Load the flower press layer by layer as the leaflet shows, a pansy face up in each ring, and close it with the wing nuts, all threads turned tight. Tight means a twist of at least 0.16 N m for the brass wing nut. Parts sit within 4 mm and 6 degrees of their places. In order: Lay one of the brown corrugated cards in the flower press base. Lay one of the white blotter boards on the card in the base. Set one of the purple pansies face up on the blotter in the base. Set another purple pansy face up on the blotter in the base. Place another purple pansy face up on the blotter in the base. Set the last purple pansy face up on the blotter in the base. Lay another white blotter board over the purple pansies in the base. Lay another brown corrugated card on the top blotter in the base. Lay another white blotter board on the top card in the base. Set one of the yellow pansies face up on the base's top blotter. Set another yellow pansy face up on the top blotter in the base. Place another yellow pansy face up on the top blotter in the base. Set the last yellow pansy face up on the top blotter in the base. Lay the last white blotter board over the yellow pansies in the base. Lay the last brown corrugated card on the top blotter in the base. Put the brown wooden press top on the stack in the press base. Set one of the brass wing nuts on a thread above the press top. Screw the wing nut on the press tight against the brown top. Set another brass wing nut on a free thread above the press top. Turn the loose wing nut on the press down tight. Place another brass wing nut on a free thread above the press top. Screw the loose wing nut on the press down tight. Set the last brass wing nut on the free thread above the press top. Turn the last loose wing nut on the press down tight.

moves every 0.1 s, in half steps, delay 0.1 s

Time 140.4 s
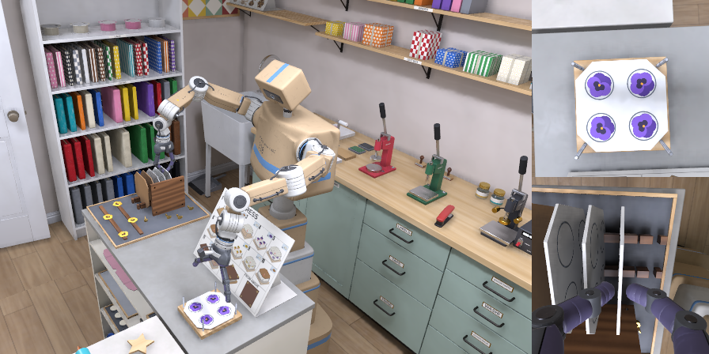C528 R395749731500600500580500559009t500487646i500513647e430662771 L466754543473594480440500580126t500601627i500399629e531677587

Rt500505500i500495500 Li500505503
Rt500505500i500494500 Lt500497502i500503502
R503494503t500502499i500496498 L503492511501496501500t500499501i500499500
R503488503t500508496i500487493 L502486521504492501500
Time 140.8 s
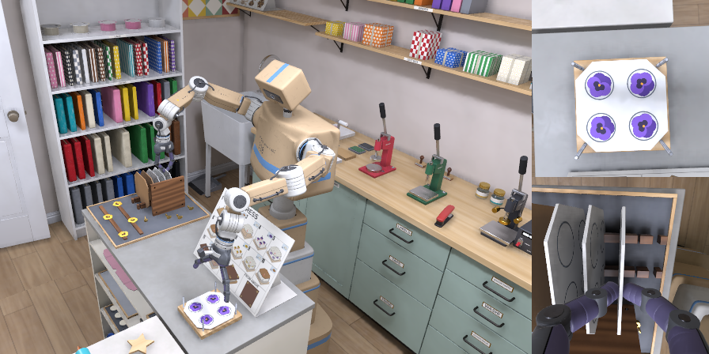C528 R395748731500600500581500559000t500492647i500508648e431662771 L466754543473594480439499579126t500596631i500405633e531677587

R503476503t500513492i500479488 L497472541511482500500
R503460503t500515492i500478488 L494456564518470501500
R503446503t500515492i500478488 L491440588526458502500i500501500
R503436503 L489430603530450501500e482454522
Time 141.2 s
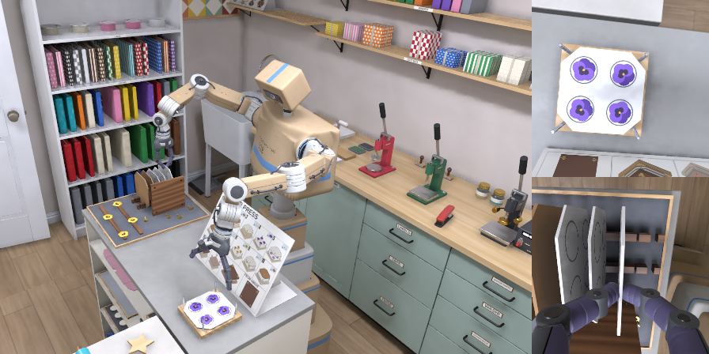C528 R395743731500600500580500559000t500493645i500507646e432659771 L465747553475595484427492568126t500596631i500403633e531674587

R503426503t500514493 L488426613534444499500e472438532
R503416503e528456471 L487424621535440495500e471436539
R503410503500498500500e533452463 L487430621535440492500e468442545
R504404498499496499500e540450455 L487438623537438491500e468446547
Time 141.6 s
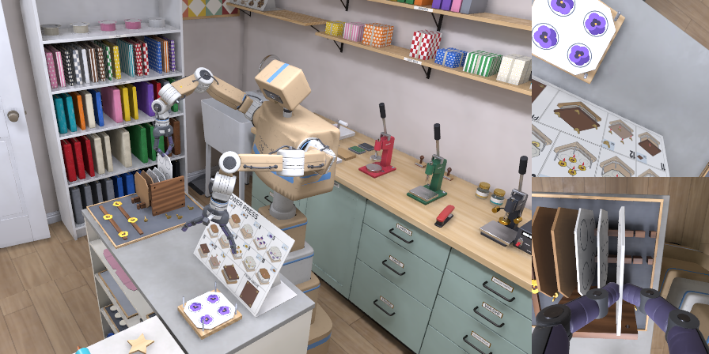C528 R395727732500600500580500559000t500493645i500507646e436651769 L462732576479598497406481530126t500596631i500405633e529663592

R515400490494490497500e544450459 L486442628535436489500e470450549
R531404477486478495500e539456474 L487450629532440487500e473456549
R549420461476462493500 L487454632529446487500e476462546
R564440445464446491500 L487456632525454488500e475470543
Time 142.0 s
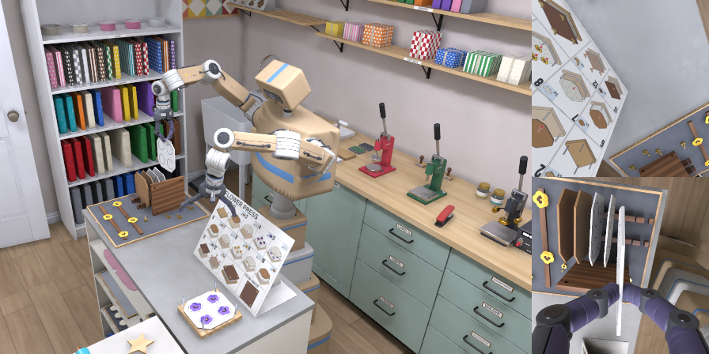C528 R401705726504599489569505572000t500493645i500507646e446638766 L458720606485598513403488477126t500596631i500405633e525649603

R576460435456436491500 L486460633521464490500e475474543
R582480429450434494500 L484466635517472491500e471480544
R583498425445434500500 L484474635511482494500
R583512422441434504500 L483484636507490496500
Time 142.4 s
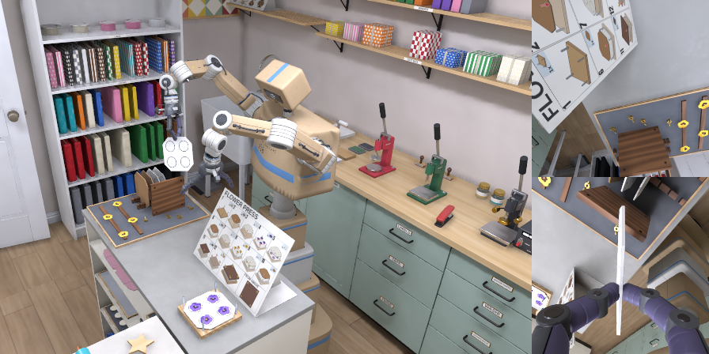C528 R415699712516593466535527590000t500493645i500507646e445638776 L456713631487597521410497456126t500596631i500405633e522645609

R582528423438438510500 L484492632504496498500
R582544423435444513500 L487496626
R579552429438452513500 L490498606
R572556436442460514500 L495498584503500500500
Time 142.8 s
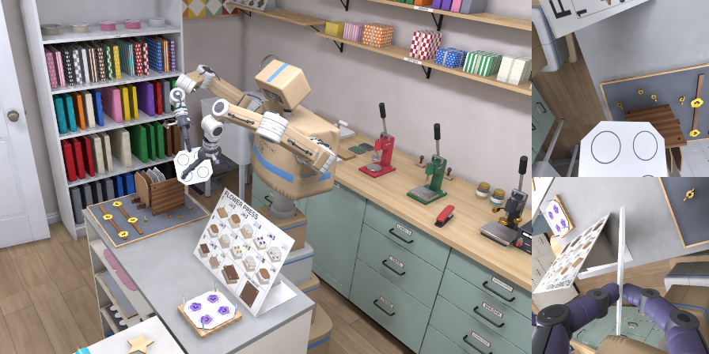C528 R432707695530574440493564576000t500493645i500507646e436653790 L452712658488597522411499454126t500596631i500405633e514645620

R556548451455470512500 L497498550
R539534465468482508500 L500498523
R522518480482490505500
R511506491490496502500
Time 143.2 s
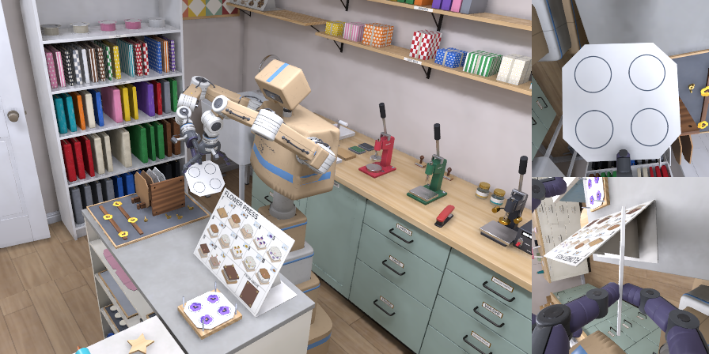C528 R442715685538559429474581553000t500493645i500507646e430667792 L451712668488597522412500453126t500596631i500405633e510645627

hold
hold
hold
hold
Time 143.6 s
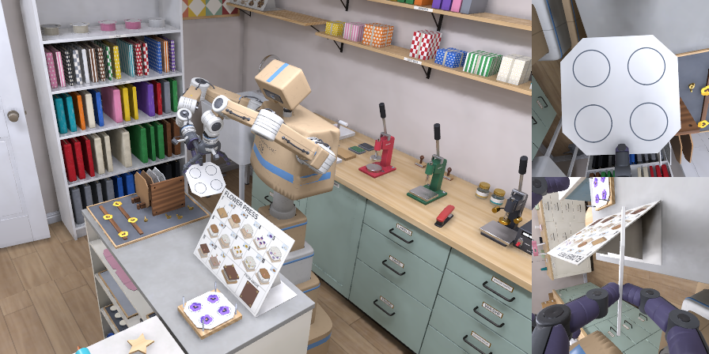C528 R442716685538557428473582551000t500493645i500507646e430669792 L451712668488597523411500454126t500596631i500405633e510645627

R503498497 L504498496
R504498496 L506498494
hold
hold
R503498500
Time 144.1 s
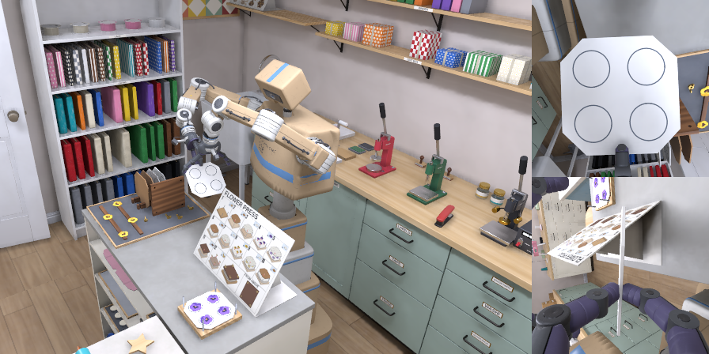C528 R442716684538557428473582551000t500493645i500507646e430669791 L451712667488597523411500454126t500596631i500405633e510645626

hold
L503500500t500498501
L503508500t500496503i500506504
L502518504i500504502
L500534508t500496503i500508505
L499548513t500501499i500499499
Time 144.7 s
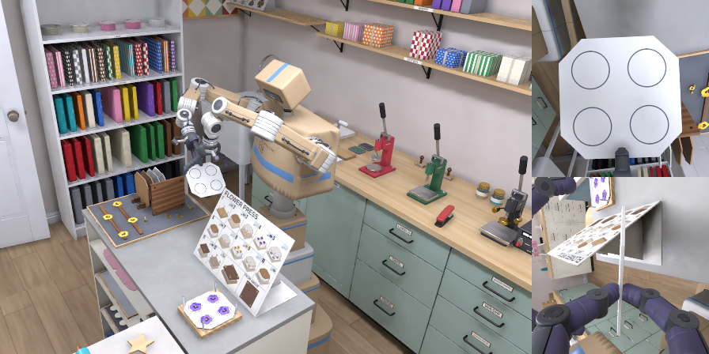C528 R442716684538557428473582551000t500493645i500507646e430669792 L451715668488597523411500454126t500593633i500409635e508648626

L497550511t500500501i500499500
L499544510i500498499
L502528507t500499501
L503512503
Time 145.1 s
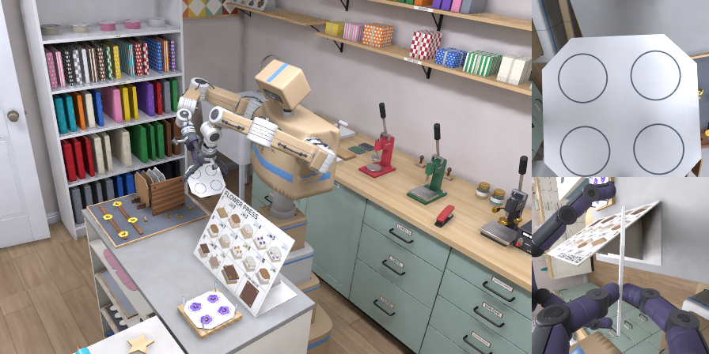C528 R442716684538557428473582551000t500493645i500507646e430669792 L450725670488597523411500454126t500593634i500408635e505652625

L504502501
hold
L503498500
hold
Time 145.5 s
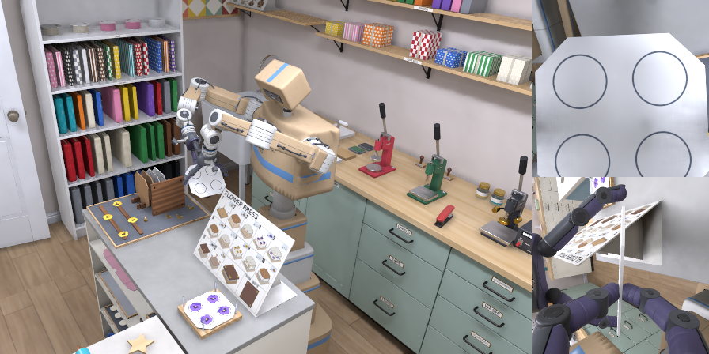C528 R442716684538557427473582551000t500493645i500507646e430669792 L449727671488597523411500454126t500592634i500408635e505653625

Lt500493505i500509506
Lt500488508i500514509
Lt500489508i500513509
Lt500490507i500512507
Lt500502499i500502501
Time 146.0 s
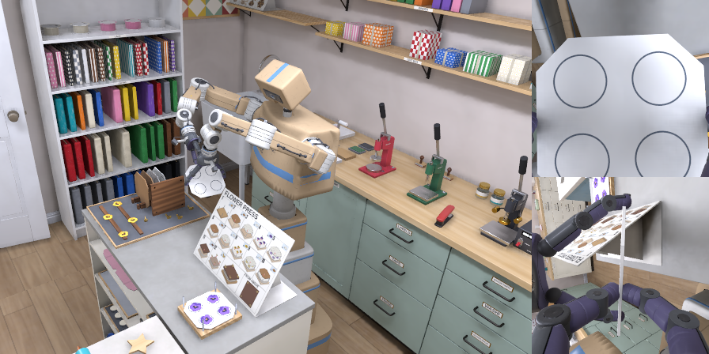C528 R442716684538557428473582551000t500493645i500507646e430669792 L449727671488597523411500454126t500583641i500418642e505653625

Lt500499499i500507502
hold
Lt500493503i500509504
hold
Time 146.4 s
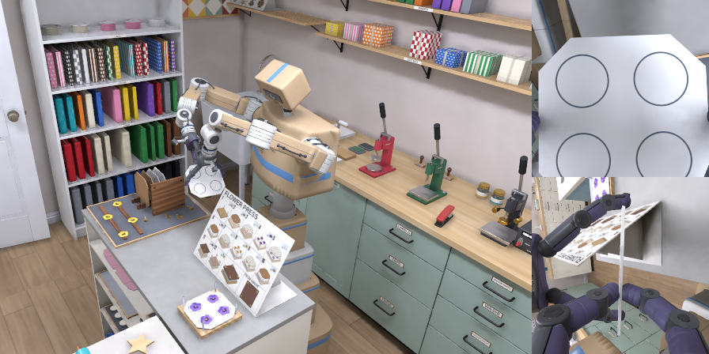C528 R442716684538557427473582551000t500493645i500507646e430669791 L449727671488597523411500454126t500584640i500420643e505653625

Lt500493504
Li500509504
Rt500510495i500485493
Rt500503499i500495498
Rt500499500i500501500
Rt500497500i500503500
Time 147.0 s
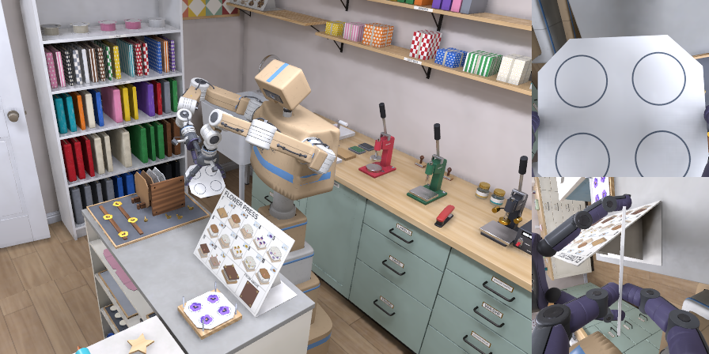C528 R442716684538557428473582551000t500492646i500507646e430669792 L449727671488597523411500454126t500582641i500419643e505653625

Rt500496500i500504500
hold
Ri500503500
Rt500498500i500502500
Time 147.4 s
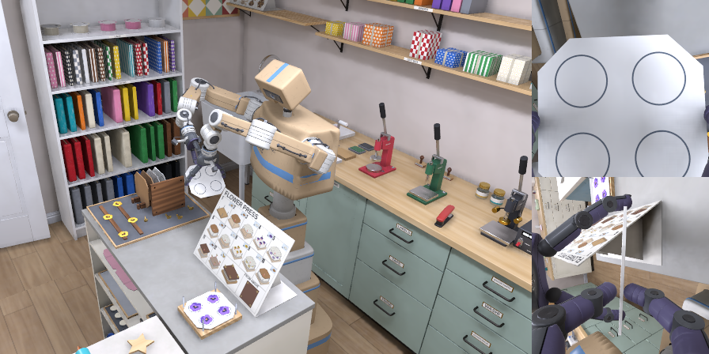C528 R442716684538557427473582551006t500488646i500511646e430669792 L449727671488597523411500454126t500582641i500419643e505653625

Rt500498500i500502500
R501496501
R499492507
R493482519501502501500t500499500
R489474531503504500500 L503496497500500503500
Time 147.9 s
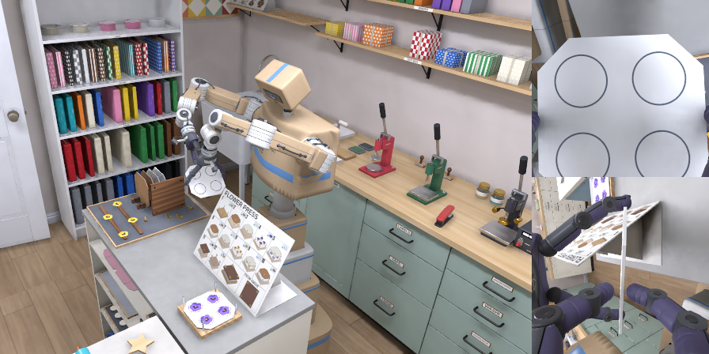C528 R442715685538557427473582551010t500486646i500513646e430669792 L449727671488597523411500454126t500582641i500419643e505653625

R484470546510512496500 L498496487499504507500
R481472557518522490500 L492494473497508511500
R480478564529538484500 L485492452496514518500
R482484568538550481500 L479490435492520526500e527492460
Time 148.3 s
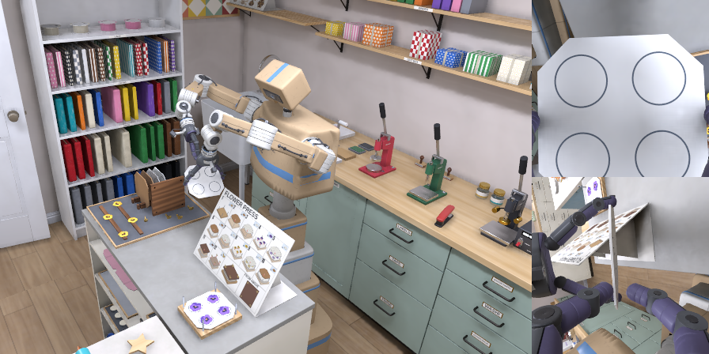C528 R438710694534561428481579558011t500485646i500513646e433666800 L448726668484596522410496456126t500582641i500419643e506653623

R483486572542562479500 L476490418489524531500e536492451
R485490574542568479500 L477488411487526534500
R483492575539570479500 L478490410484526534500
R482492574535572481500e526468516 L483492411484524531500
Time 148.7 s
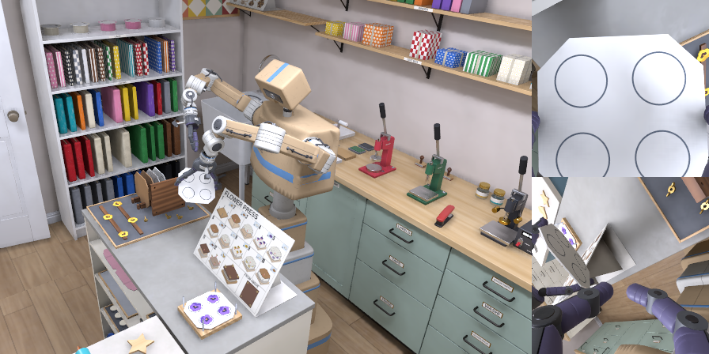C528 R432708712513577438528558577011t500485646i500513646e441660810 L441724650466592519408471475126t500582641i500419643e515652610

R480492575531578485500e526468514 L487502410482524524500
R483492572528578488500e521470509 L492512412482522519500
R483492575524580490500e520472505 L495524412482520510500
R485494574520580494500e526464502 L498534412482518505500
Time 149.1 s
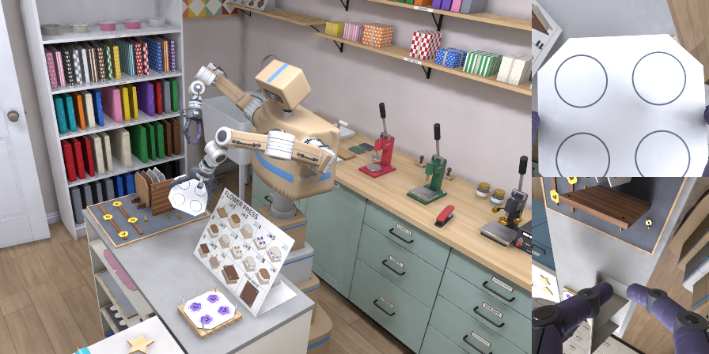C528 R428707728491588453573538557011t500485646i500513646e446655814 L437726631454587515411454496126t500582641i500419643e522655601

R482494574516582498500e528462502 L501536415480518500500
R482492574513582501500e530460501 L507538415482518499500
R484492568509576503500e527464498 L511538416480518498500
R484494563506572506500e523468494 L514538413480518498500
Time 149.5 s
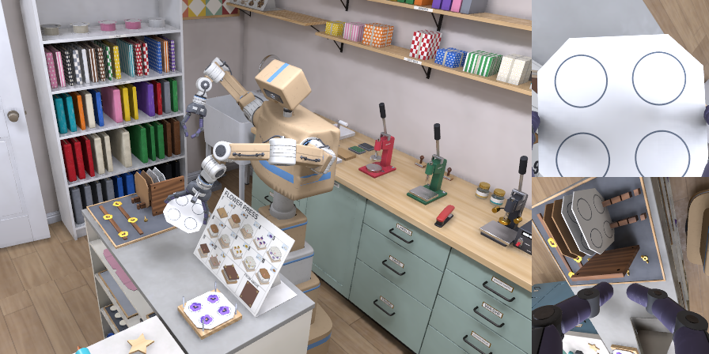C528 R423707744471592472594533511011t500485646i500513646e453648816 L437735613456589510412455515126t500582641i500419643e523659598

R488496550503556506500e517474491 L515536415480518498500e500530486
R494496533503538506500e514478491 L518536418480518498500e502532483
R498496517502520504500e508484491 L525536416479520496500e502534483
R502496507501508501500 L528532419480520495500e504534484
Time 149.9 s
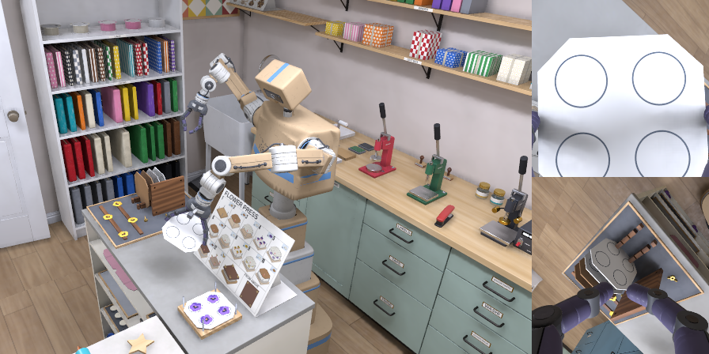C528 R420706753461591485591536479011t500485646i500513646e456644816 L440742597458591504414459531126t500582641i500419643e523663596

L532532417480520495500e503532486
L535532420480520495500e504530487
L538530420479520493500e504532487
L539528421480520492500e500528492
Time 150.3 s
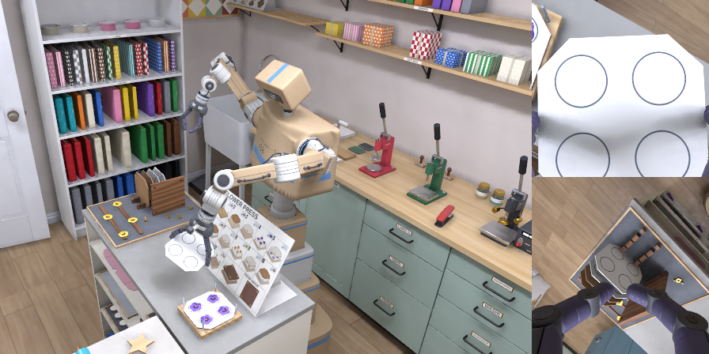C528 R420706754460591487590536476011t500485646i500513646e456644816 L446750579462592497419468549126t500582641i500419643e525669592

L541526423480522492500e501524493
L546526423479522491500e501526493
L551522424480522489500e505526491
L551520427480522489500e504526493
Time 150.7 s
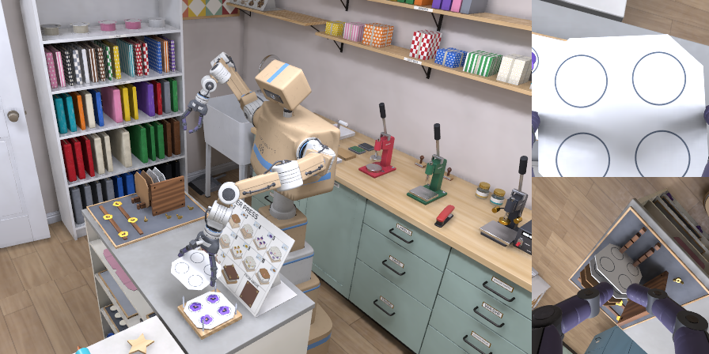C528 R420706754460591487590537476011t500485646i500513646e456644816 L454756562467594489426481565126t500582641i500419643e527675589

L548522433481520490500
L544526440484518490500
L532526455487514493500
L519524474491508495500
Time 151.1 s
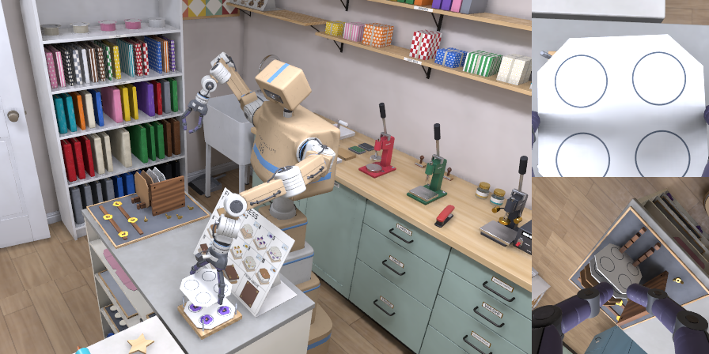C528 R420706754460591487590537476011t500485646i500513646e456644816 L464762547471594482436495577126t500582641i500419643e529679588

L510516490494504497500
L506510500
hold
hold
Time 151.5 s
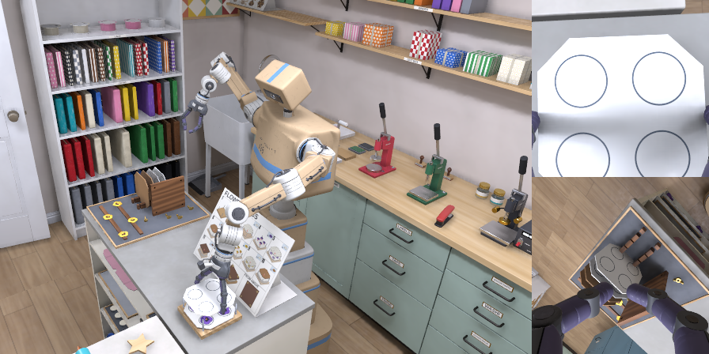C528 R420706754460591487590537476011t500485646i500513646e456644816 L466767543473594479440500580126t500582641i500419643e529682587

L501496501
hold
hold
R502498504
hold
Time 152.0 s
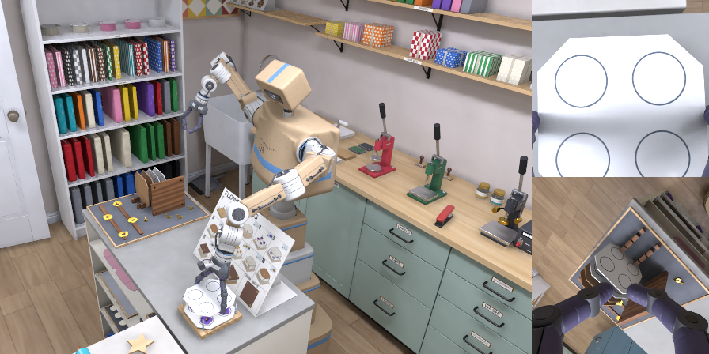C528 R420706754460591487590537476011t500485646i500513646e456644816 L466767543473594479440500580126t500582641i500419643e529682587

hold
hold
L503498503
L503500503
L503504503499500501500
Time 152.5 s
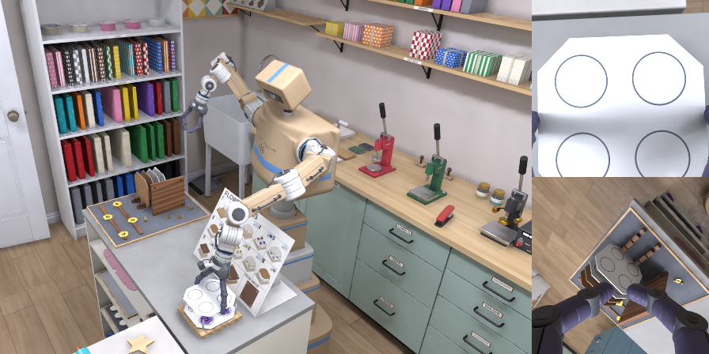C528 R420706755460591487590537476011t500485646i500513646e456644816 L466767543473594479440500580126t500582641i500419643e529682587

L503510503
L503520503499498501500
L504528501497498503500
L503534503i500508503
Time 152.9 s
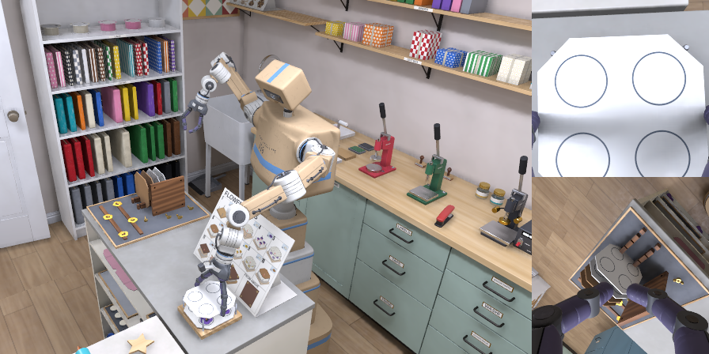C528 R420706755460591487590537476011t500485646i500513646e456644816 L466769543472594478439500579126t500582641i500419643e529683587

L503536503
L501532501
L501524501
L503512503
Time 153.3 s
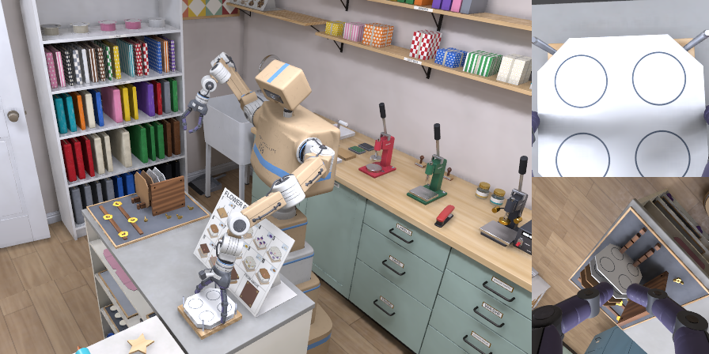C528 R420706754460591487590537476011t500485646i500513646e456644816 L466777542472593477439500579126t500582641i500419643e528689587

L503504503
hold
hold
hold
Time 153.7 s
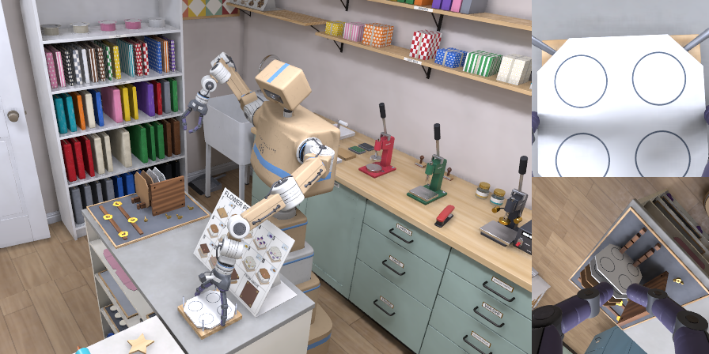C528 R420706755460591487590537476011t500485646i500513646e456644816 L466780543471593477439500579126t500582641i500419643e528690588

hold
hold
L502496504
hold
L502496504
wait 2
R492506506503496497500 L503496503t500495502i500506503
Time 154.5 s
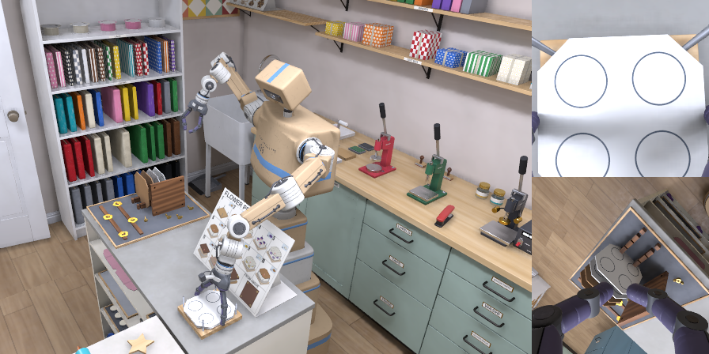C528 R420706755460591487590537476011t500485646i500513646e456644816 L466779543471593477439500579126t500582641i500419643e528690588

R476518510506492494500t500503499i500495498 Lt500498501i500502501
R452534518510484487500t500499500i500501500 L503494503t500501499i500499499
R431550526514476483500t500503499i500496499 L503490503t500504498i500498498
R413566533517470480500t500506498i500492497 L501474501t500505497i500496497
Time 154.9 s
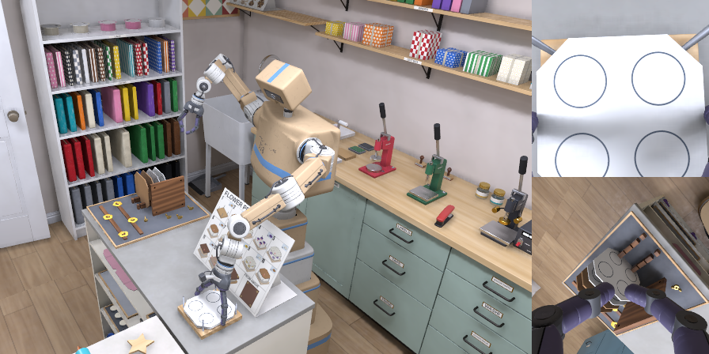C528 R415710756466593489593532483008t500487645i500511645e453647815 L466779543471593477439500579126t500583641i500418642e528690587

R398576538518466476500t500509497i500487495 L503456503t500514489i500485490
R392580540516464474500t500497501i500503501e445516425 L506432508503494500500t500511491i500487491
R396578539515466476500t500495502i500507503 L510410515506488503500i500491494
R414564534512470481500 L518392525507478507500
